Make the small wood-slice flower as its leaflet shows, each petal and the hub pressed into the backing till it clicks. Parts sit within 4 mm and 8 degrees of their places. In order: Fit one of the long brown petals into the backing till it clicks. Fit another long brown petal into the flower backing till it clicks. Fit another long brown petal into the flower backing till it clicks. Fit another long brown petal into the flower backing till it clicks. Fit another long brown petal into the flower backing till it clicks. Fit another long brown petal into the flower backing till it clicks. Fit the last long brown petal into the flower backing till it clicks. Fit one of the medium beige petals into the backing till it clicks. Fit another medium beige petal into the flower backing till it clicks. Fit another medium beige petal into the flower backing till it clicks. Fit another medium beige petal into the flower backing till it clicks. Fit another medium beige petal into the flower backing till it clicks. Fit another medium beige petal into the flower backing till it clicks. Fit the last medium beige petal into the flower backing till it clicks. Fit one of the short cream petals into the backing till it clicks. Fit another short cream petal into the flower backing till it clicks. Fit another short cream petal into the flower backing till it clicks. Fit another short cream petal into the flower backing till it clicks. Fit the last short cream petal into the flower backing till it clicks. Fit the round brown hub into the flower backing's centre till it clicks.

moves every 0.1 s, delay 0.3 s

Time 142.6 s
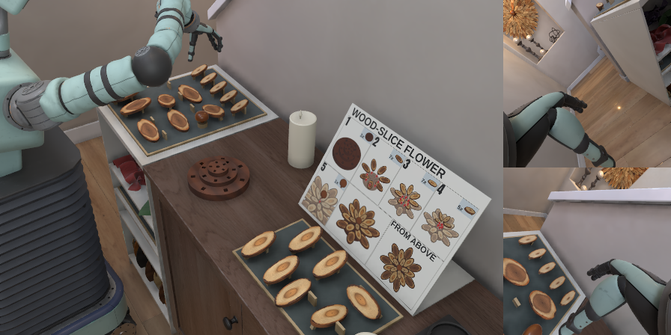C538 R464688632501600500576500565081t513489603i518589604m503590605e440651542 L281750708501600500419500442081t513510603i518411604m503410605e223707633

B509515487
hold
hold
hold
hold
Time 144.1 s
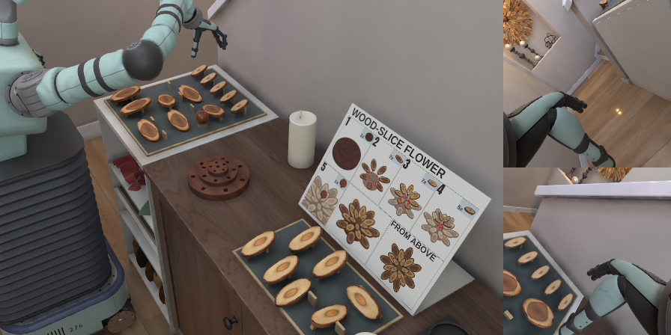C538 R466689635501600500581499559081t513490603i518588605m503589605e436651547 L289750724501600500415500448081t513510603i518411604m503410605e226707654

R499537499498500497500i500501500
R498540499498500496500
R498541500498500496500
R498540500497500496500t500499500
R498537499497500496500
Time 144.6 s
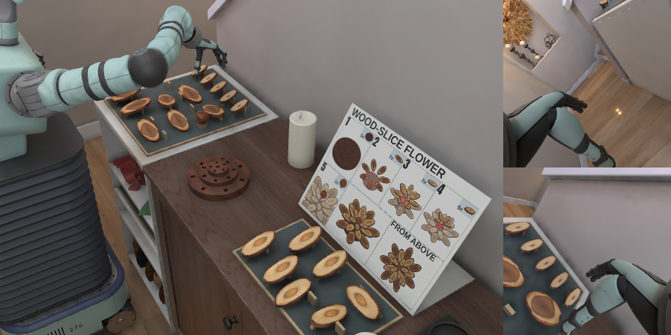C538 R466707635507600496581497559079t513494605i518586605m503585605e438657548 L289750724501600500415500448081t513510603i518411604m503410605e226707654

R499532499498499497500
R499523500499499498500
R499515499
R499507499500500499500
R499501499
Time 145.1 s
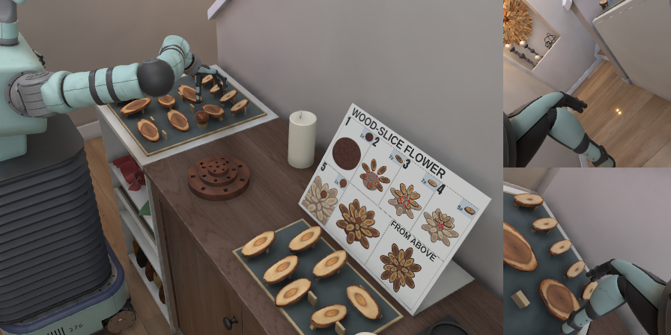C538 R466727635513599491580495560079t513493604i518585606m503585605e441665552 L289750724501600500415500448081t513510603i518411604m503410605e226707654

hold
hold
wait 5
R500498498
hold
hold
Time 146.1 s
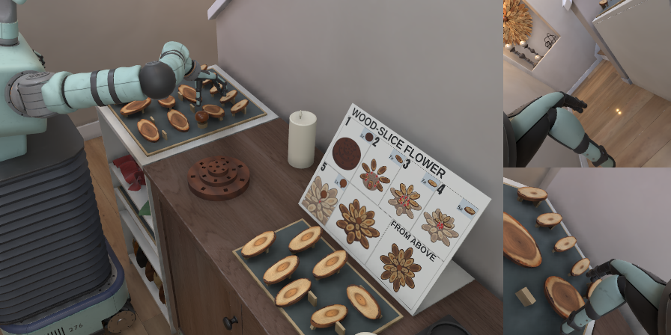C538 R465729635514599491580494560079t513493604i518585606m503585605e441666553 L289750724501600500415500448081t513510603i518411604m503410605e226707654

R500499499
hold
R500500499t500503500m500498500
R501507499t500505500i500497500m500495500
R502515500499501500500
R503518500499501499500t500504500m500495500
R503517499t500504500i500497500m500495500
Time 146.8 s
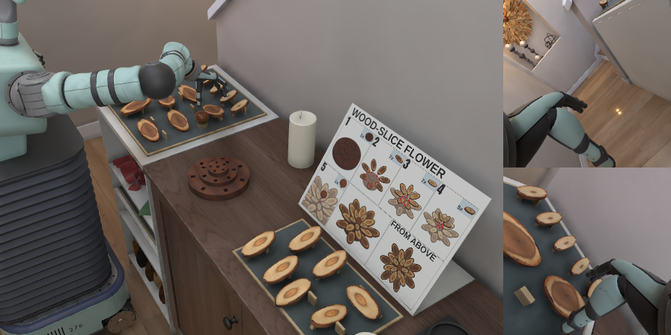C538 R466731635514599491580494560075t513496605i518584606m504583605e441667553 L289750724501600500415501448081t513510603i518411604m503410605e226707654

R502514499t500505500i500496500m500495500
R501509498500500500500m500495500
R500504498t500504500i500497500m500495500
Rt500504500i500497500m500495500
Rt500504500m500495500
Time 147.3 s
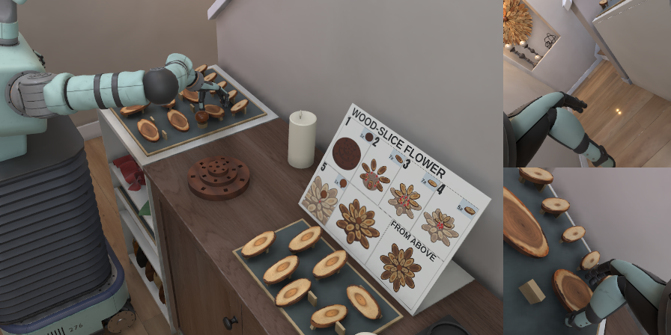C538 R467740635514598490580495559062t513503605i518578606m504576605e442672555 L289750724501600500415500448081t513510603i518411604m503410605e226707654

Rt500504500i500497500m500495500
Rt500504500i500497500m500495500
Rt500499500i500497500m500500499
Ri500497500
Ri500497500
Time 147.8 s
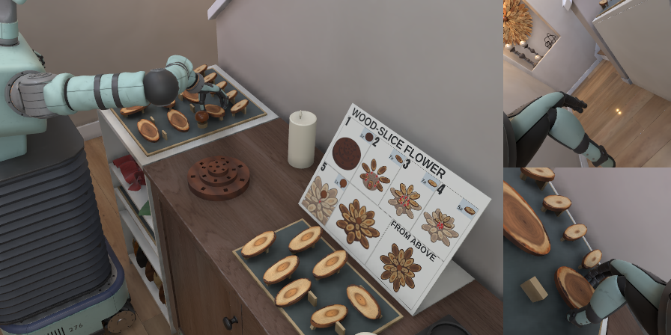C538 R468740635514598490580495559053t513506605i518574606m504569606e442672555 L289750724501600500415500448081t513510603i518411604m503410605e226707654

Ri500497500
Ri500496500m500500501
hold
Ri500501500
Rt500511499i500495499m500497499
Rt501522498i500488499m500493499
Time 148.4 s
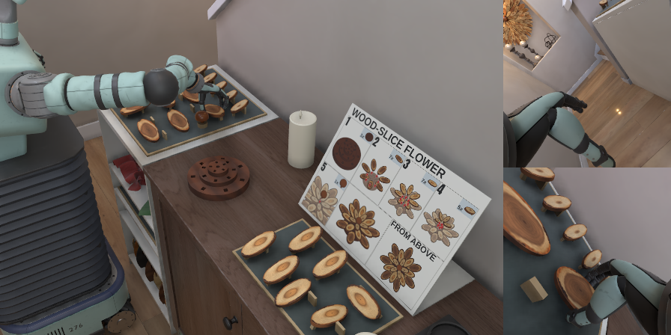C538 R468740635514598490580495559053t513505605i518569606m504570606e442672555 L289750724501600500415500448081t513510603i518411604m503410605e226707654

R500497499t502529495i500482497m500491498
R500489499
R499479499t502528494i499480496m500489498
R499469498
R501461497500502500500
R504463490501507502500
